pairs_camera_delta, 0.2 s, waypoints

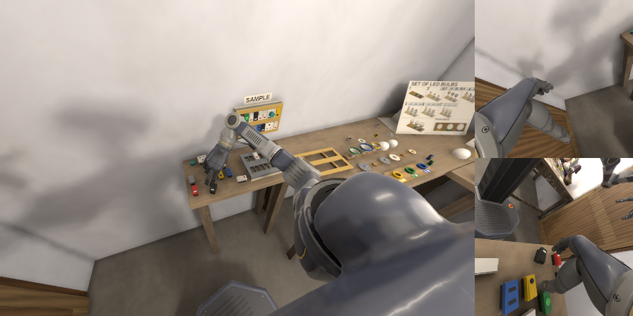R -97 75 668, -33 66 68, -32 60 -73, 72, tips 16 5 125, 23 92 126, 7 92 125, -10 40 66, -21 39 60. L -467 173 212, 0 71 70, 57 58 -59, 96, tips 15 12 123, 21 -106 124, 4 -106 125, -13 -107 122, -28 -104 102. Base. Head -35 45. Camera 587, 0 -71 -70

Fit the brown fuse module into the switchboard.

R: position x=+12 y=-59 z=+57 rotation rx=+4.0 ry=+14.9 rz=+17.8 grip=-32 thumb thumb_x=+0 thumb_y=+17 thumb_z=+0 index index_x=+1 index_y=-16 index_z=+0 middle middle_x=+0 middle_y=-20 middle_z=+0 ring ring_x=+0 ring_y=+0 ring_z=+0 little little_x=+0 little_y=-1 little_z=-1 | L: position x=+1 y=+0 z=+0 rotation rx=+0.0 ry=+0.0 rz=+0.0 | base forward=+0 left=+0 turn_left=+0.0
